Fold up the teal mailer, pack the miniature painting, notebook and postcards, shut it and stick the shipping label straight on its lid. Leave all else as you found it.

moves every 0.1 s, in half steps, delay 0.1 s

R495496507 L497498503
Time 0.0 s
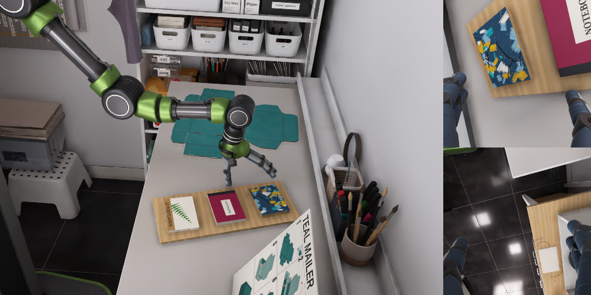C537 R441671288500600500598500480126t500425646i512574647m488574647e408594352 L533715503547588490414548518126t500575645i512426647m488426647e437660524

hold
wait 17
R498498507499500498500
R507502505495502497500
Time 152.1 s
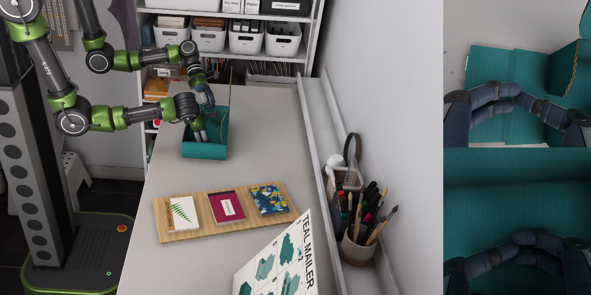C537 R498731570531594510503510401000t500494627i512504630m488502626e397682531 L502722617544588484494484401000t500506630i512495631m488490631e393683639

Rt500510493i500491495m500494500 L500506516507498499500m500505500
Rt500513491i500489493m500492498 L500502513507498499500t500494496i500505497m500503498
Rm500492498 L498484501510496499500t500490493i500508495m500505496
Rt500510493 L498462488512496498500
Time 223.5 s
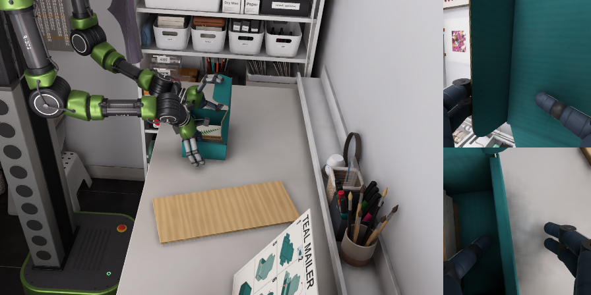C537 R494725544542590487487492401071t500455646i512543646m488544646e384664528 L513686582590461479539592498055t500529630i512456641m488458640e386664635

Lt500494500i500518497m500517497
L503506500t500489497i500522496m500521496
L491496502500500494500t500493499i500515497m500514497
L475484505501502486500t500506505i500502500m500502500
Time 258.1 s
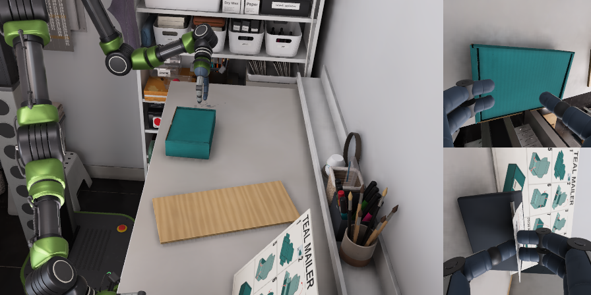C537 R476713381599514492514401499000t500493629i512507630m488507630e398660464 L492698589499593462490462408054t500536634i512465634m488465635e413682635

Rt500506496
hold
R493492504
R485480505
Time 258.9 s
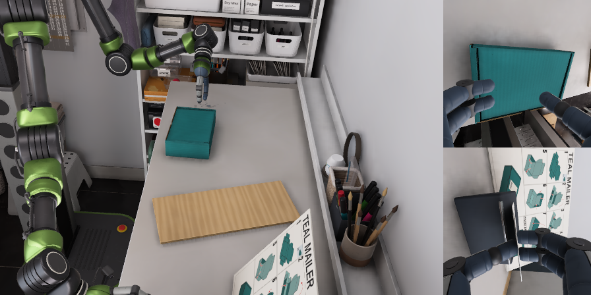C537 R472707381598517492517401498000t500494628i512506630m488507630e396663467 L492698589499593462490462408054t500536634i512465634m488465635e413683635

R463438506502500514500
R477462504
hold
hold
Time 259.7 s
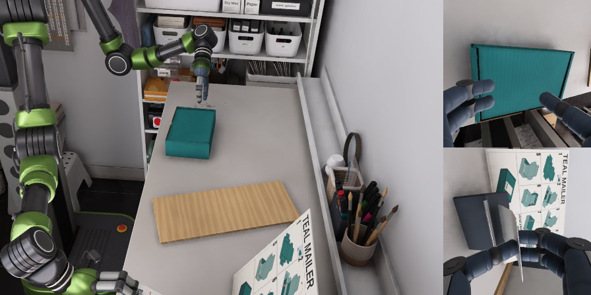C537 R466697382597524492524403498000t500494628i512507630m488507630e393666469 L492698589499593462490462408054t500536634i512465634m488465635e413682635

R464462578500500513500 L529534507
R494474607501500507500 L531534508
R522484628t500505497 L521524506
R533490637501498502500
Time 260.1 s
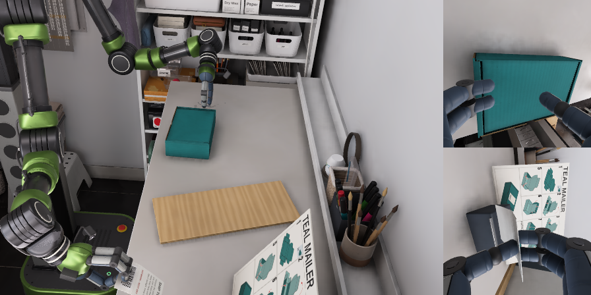C537 R462692395595531492531405497000t500494628i512507630m488507630e391673479 L497704590498593463491463408054t500536634i512465634m488465635e416681635

R536490640
R536490640500498500500
R536490640
R536490640500500500500
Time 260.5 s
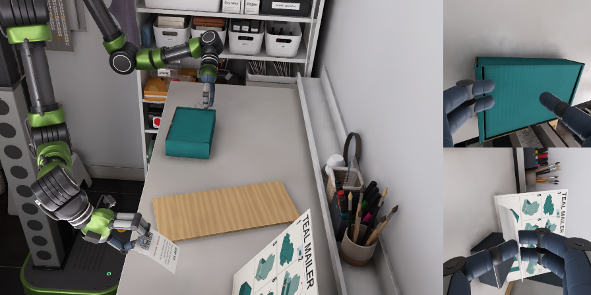C537 R468691419594532492532405497000t500494628i512507630m488507630e390682497 L498705590498593463491463408054t500536634i512465634m488465635e417681635

R536490640
R536490640501498502500
R536490640
R536490640
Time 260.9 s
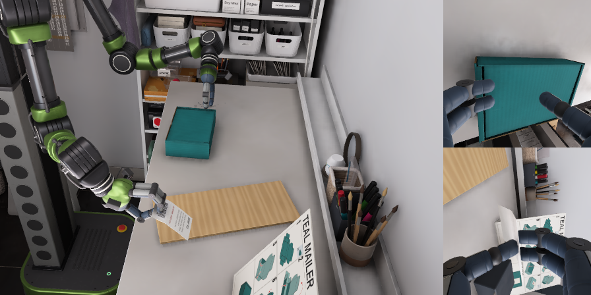C537 R475690443594533492533406497000t500494628i512507630m488507630e386687513 L498705590498593463491463408054t500536634i512465634m488465635e417681635

R532492639500500500500
R527492640
R520494641
R513496641500498500500
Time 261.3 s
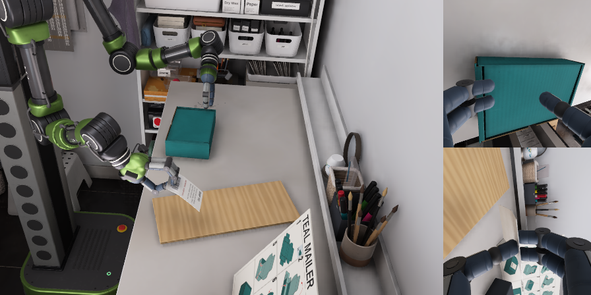C537 R481689467594534491534406497000t500494628i512507630m488507630e379688526 L498705590498593463491463408054t500536634i512465634m488465635e417681635

R506500642t500505498i500493496m500494497
R500502642501498502500
R494504641
R489504641
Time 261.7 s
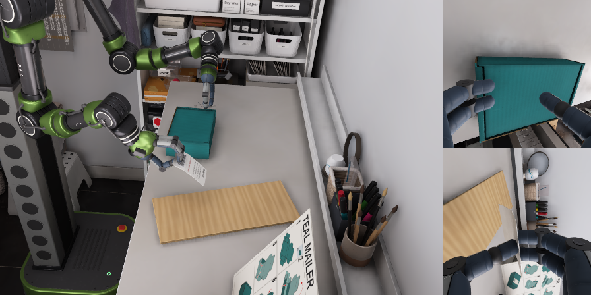C537 R482689492593535491535406497000t500494628i512506630m488507630e368687533 L498705590498593463491463408054t500536634i512465634m488465635e417681635

R484504642
R483504643501500502500
R484506642
R484506642
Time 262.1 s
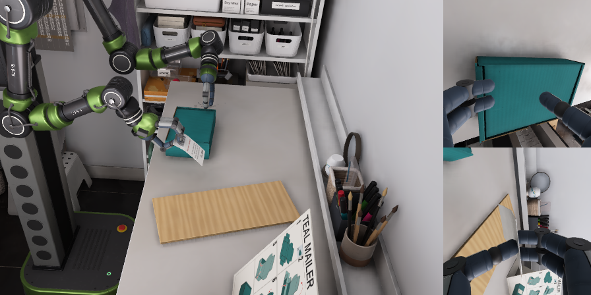C537 R480690517593536491535407496000t500494629i512506630m488507630e356685531 L498705590498593463491463408054t500536634i512465634m488465635e417681635

R484508642
R486506644501498502500
R486506644
R486506644
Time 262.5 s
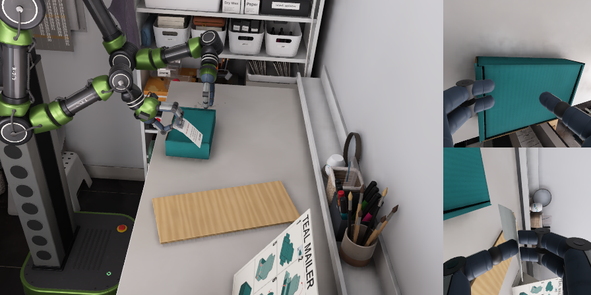C537 R478691541593536491536407496000t500494629i512506630m488507630e355685521 L498705590498593463491463408054t500536634i512465634m488465635e417681635

R484506642500498503500
R486512638
R497530610501498507500
R507552579502498512500
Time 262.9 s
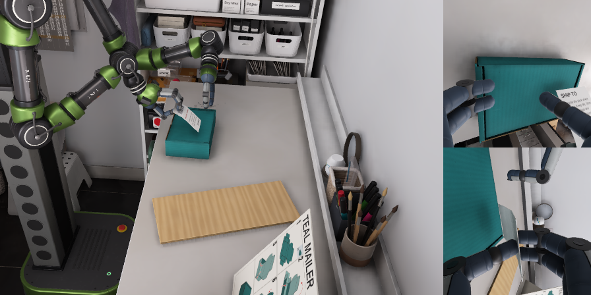C537 R476693565592537491537407496000t500494629i512506630m488507630e367687519 L498705590498593463491463408054t500536634i512465634m488465635e417681635

R509560542503498516500
R504554517503498519500
R498546504503500521500
R496538501503500521500
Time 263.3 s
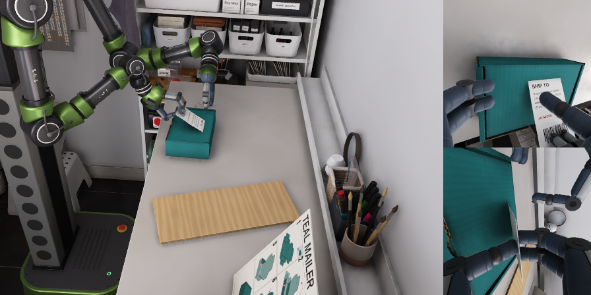C537 R477703573589546492546411496000t500494629i512506630m488507630e373688523 L498705590498593463491463408054t500536634i512465634m488465635e417681635

R497526500t500504498m500494495
R497512500
hold
hold
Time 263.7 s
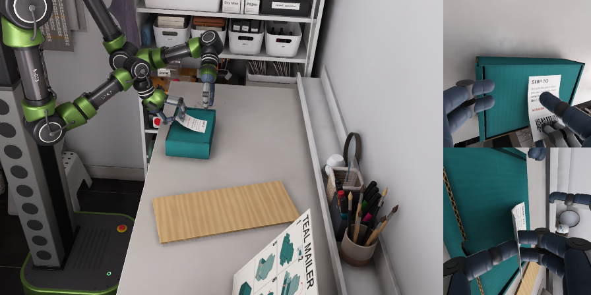C537 R477707573585553492552415495000t500494629i512506630m488507630e374688525 L498705590498593463491463408054t500536634i512465634m488465635e417681635

hold
hold
R499500498 L499500498
R497502497 L500500497
hold
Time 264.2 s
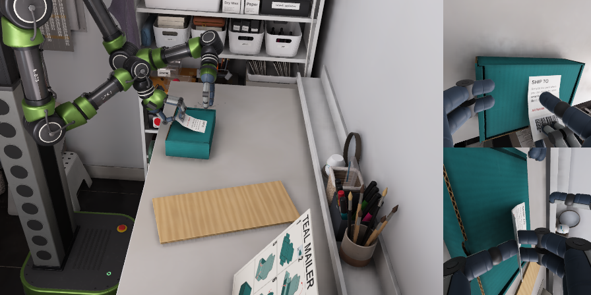C537 R477707573585553492552415495000t500494629i512506630m488507630e374688525 L498705590498593463491463408054t500536634i512465634m488465635e417681635

hold
hold
L492502462
L485504424
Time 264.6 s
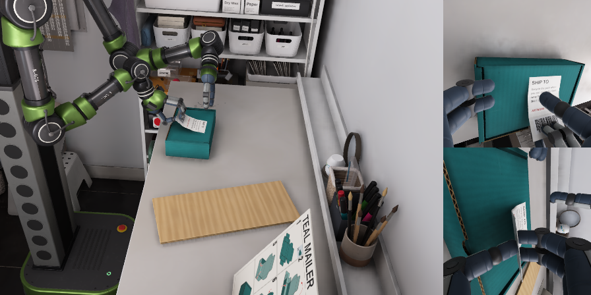C537 R477708573585553492552415495000t500494629i512506630m488507630e374688525 L498705590498593463491463408054t500536634i512465634m488465635e417681635

L480508393
R499498498 L479510389
L480512396
L482516411
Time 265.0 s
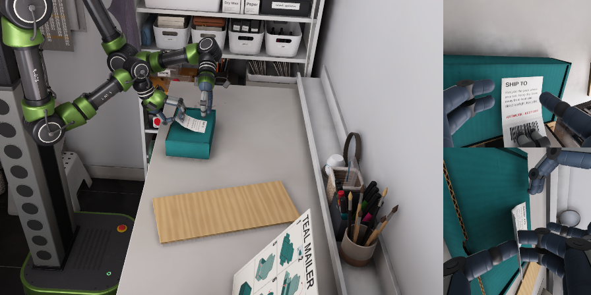C537 R477708573585553492552415495000t500494629i512506630m488507630e374688525 L496706575498593463491463408054t500536634i512465634m488465635e416681630

L489524441
L491528471
R498500501500500503500 L481522493
L470514502
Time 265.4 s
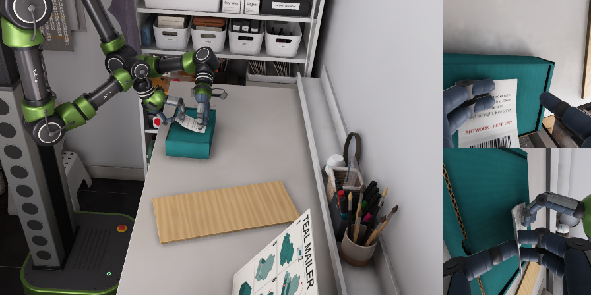C537 R477708573585553492552415495000t500494629i512506630m488507630e374688525 L494710563498593463491463408054t500536634i512465634m488465635e416681626

R498502501501500504500 L471518503
Ri500493495m500494497 L481524503
R500502500501500504500 L490526501i500497502m500497501
R502502499t500503499i500494496m500496498 Lm500495502
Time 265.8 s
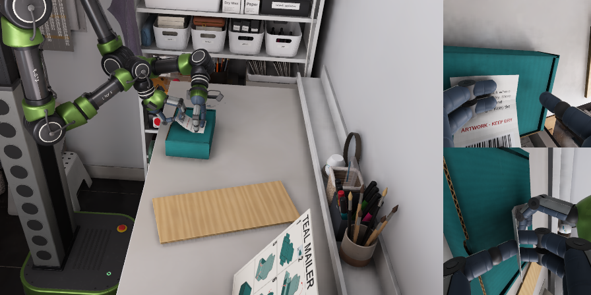C537 R477708573584554492554416494000t500494628i512506630m488506630e375688525 L491712563499593463490463408051t500536634i512468633m488468633e412682627

R502502499500500503500t500501500i500498499m500499499 Li500494504m500494503
Rt500499500i500501500m500501500 Lm500492504
Rt500498500i500502500m500502500 Li500492505
Rt500496500i500503500m500503500 L492520499i500491505m500490505
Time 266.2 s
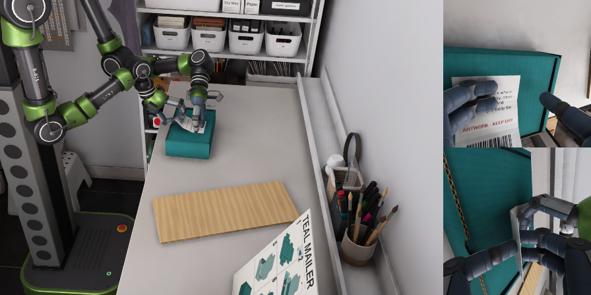C537 R477709573583556492556417494000t500493629i512507631m488507630e375688526 L491712563500593464490464407050t500536634i512469632m488470632e413682627

Rt500495500i500504499m500504499 Li500490506
Rt500492501i500506500m500506500 Lm500489505
Rt500492501i500505500 Li500489506m500488505
Rt500493501 Li500488505m500487505
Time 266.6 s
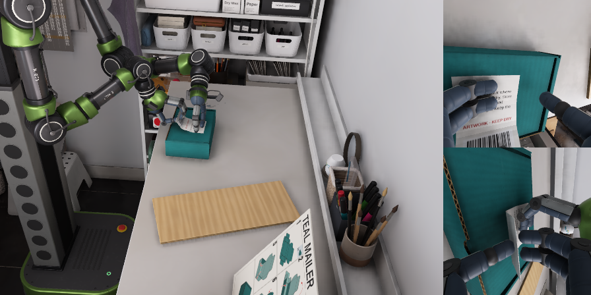C537 R477709573583556492556417494006t500488629i512511630m488511630e376688526 L491712563500593464490464407050t500536634i512469633m488469633e413682627

Rt500495500i500502500m500502501 Li500488505
Li500487505m500486505
Rt500499500 Lm500486504
Li500487505m500486504
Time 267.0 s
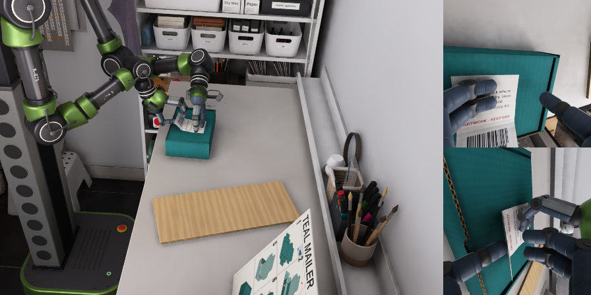C537 R477709573583556492556417494017t500481629i512515631m488515631e376688526 L490712563500593464490465407051t500536634i512468634m488468634e413682627

Rt500501500 Li500486505m500485504
Rt500502500 Li500486504
Rt500503500 Lm500484504
Li500485504
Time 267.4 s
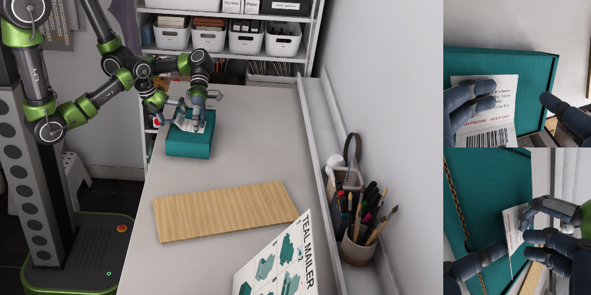C537 R477709573583556492556417494016t500481629i512515631m488515631e376688526 L490711563500593464490465407052t500536634i512467635m488467635e413682627

R496500501t500502500
R491502502 Li500485504m500483503
R488504502
R487504500 Li500484504
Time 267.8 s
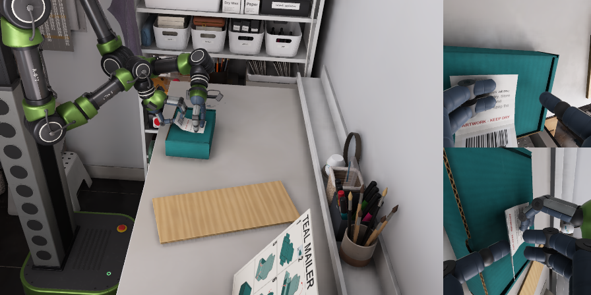C537 R476709573583556492556417494014t500484629i512515631m488515631e375688526 L490711563500593464490465407053t500536634i512466635m488467635e413682627

R487504500 Lm500483503
R483502501t500501500
R476502502 Lm500483503
R469502503t500501499
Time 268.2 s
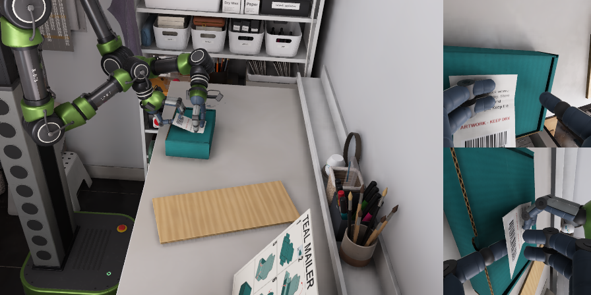C537 R475709573583556492555417494014t500484631i512515631m488515631e374688525 L490711562500593464490465407053t500536634i512466635m488466634e413682627

R470502502 Li500484504
Rt500500497 Lm500483503
R480500501t500500496
Rt500501495 Lm500483503
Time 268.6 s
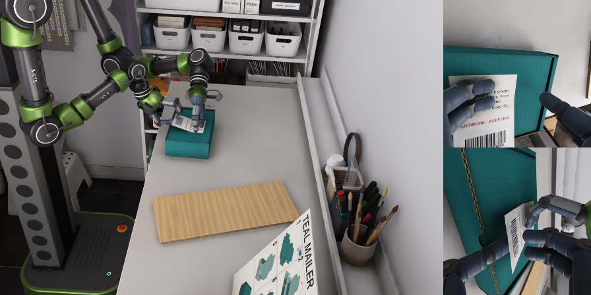C537 R473710573583556492555417494014t500484632i512515631m488515631e373688523 L490711563500594465491465407054t500536634i512465634m488465634e412682627

Rt500501495
Rt500502495 Li500484504
R491492502t500502495 L497524505m500483503
R491486502t500499495i500504500m500504500 L497520505
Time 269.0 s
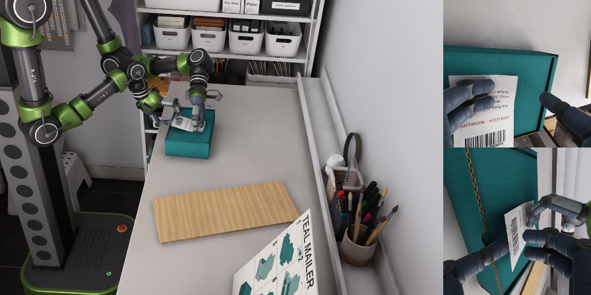C537 R472710573583556492555417494015t500483631i512515631m488515631e372688523 L490711562500594465491465407054t500536634i512465634m488465634e412682627

R483478496t500494497i500508500m500508500 L495516507m500483503
R477470488t500492502 L495514507
R470460471496500498500 L494512508495500504500i500485503
R464448452490500495500 L491510508
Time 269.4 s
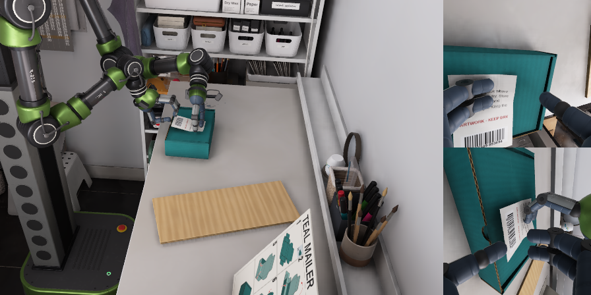C537 R469707572583556492556417494025t500478627i512521631m488521631e371688522 L490711562500593464490464407056t500536634i512464635m488463635e412682627

R473440426482500489500 L477510509i500486502m500487502
R489436404474500482500 L461512510i500487502
R503434392469500479500 L448514510i500490501m500491502
R507434389468500478500 L441514508i500492501m500493502
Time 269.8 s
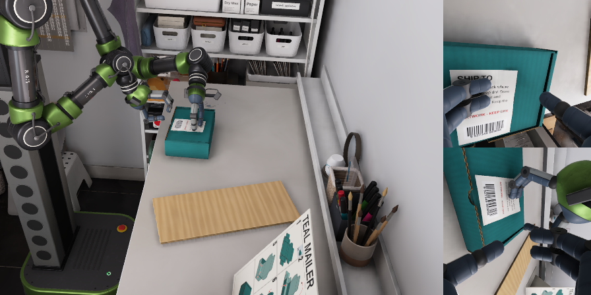C537 R465697561586551489551414502030t500476629i512523631m488523631e365687517 L488710563499593464491464407060t500536634i512460636m488459635e410683628

R509434387468502478500 L440516507i500495501m500494502
R510438392469502479500 L441516505i500497501m500495502
R506456424477502485500 L444514505i500498502m500497502
R503476461 L447508506i500499502m500499502
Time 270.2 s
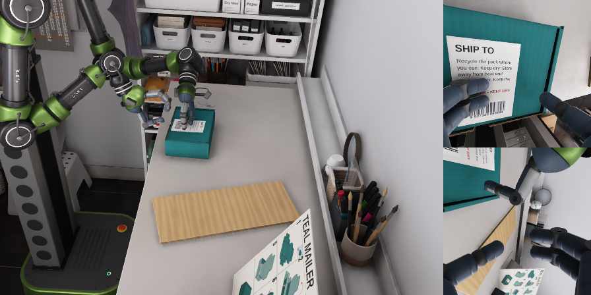C537 R467685541591537481540410518030t500476629i512523631m488523631e356685514 L479710564500593464490464407061t500536634i512458636m488458636e403685630

L465486506i500500501m500500501
L486462502i500500501m500500501
L500458500i500503500m500502500
Li500505498m500505498
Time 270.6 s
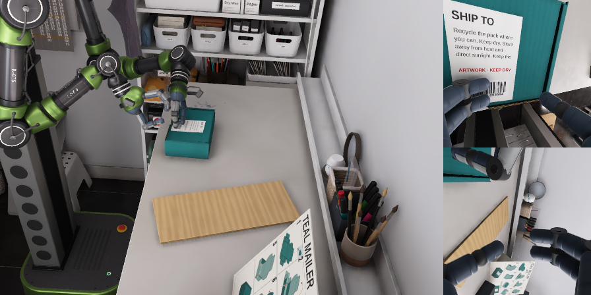C537 R467682536592533478537410523030t500476629i512523631m488523631e354684514 L473709565499593463491463407060t500536634i512459637m488459637e398686632

L498490501i500505498m500505498
Lm500504498
hold
hold
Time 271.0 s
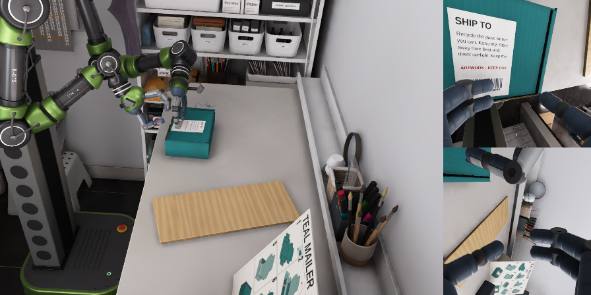C537 R468682536592532478537410523030t500476629i512523631m488523631e354684514 L473705565498593463491463408055t500536634i512464635m488464635e399686631

hold
L498500501
R498502501
L498500501
R498500501
L498500501
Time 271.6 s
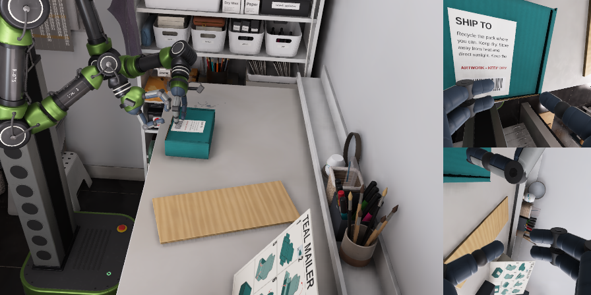C537 R468683536592532478537410523030t500476629i512523631m488523631e354684514 L473705565498593463491463408055t500536634i512464635m488465634e399686631

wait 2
Rt500491501i500509500m500509500 L504476544493500495500t500508510i500492511m500492511
Rt500486509i500513508m500514508 L507454589487500490500t500513512
L510438623482500489500i500494507
Rt500491507i500508506m500508506 L512434631481500487500i500495503m500494503
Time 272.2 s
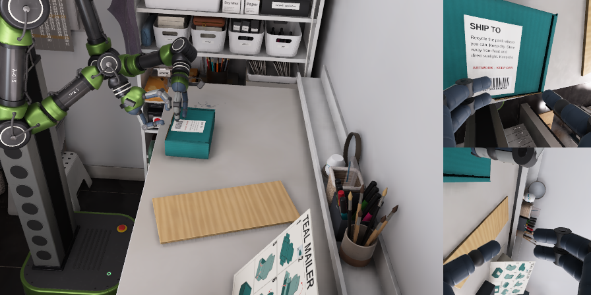C537 R468683536592533478537410523044t500469632i512530633m488530633e354684514 L474702571500591460490460409069t500544642i512457643m488458643e398686633

Rt500496503i500505503m500504503 L512432631481500487500m500496502
L512432631481500487500
L512432631482500489500
L511436624482500489500
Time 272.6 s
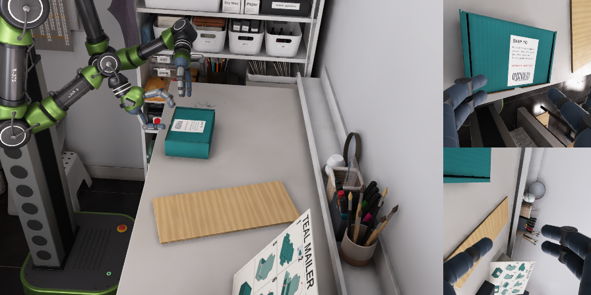C537 R468682536592532478537410523061t500460639i512539640m488539640e354684514 L477690593508586449487450414080t500549646i512452646m488452647e397687638

L506454587
L502476546
hold
hold
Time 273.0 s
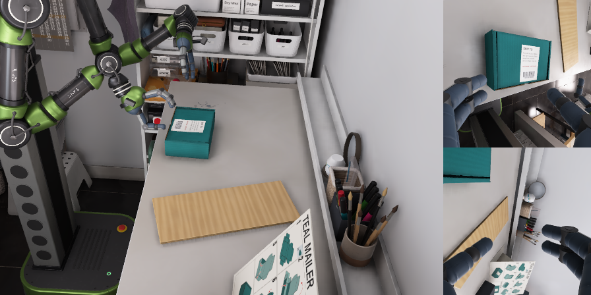C537 R468682536592532478537410523062t500460639i512539640m488539640e354684514 L479682610512581442485444419080t500549646i512452646m488452647e400686641

hold
hold
hold
hold
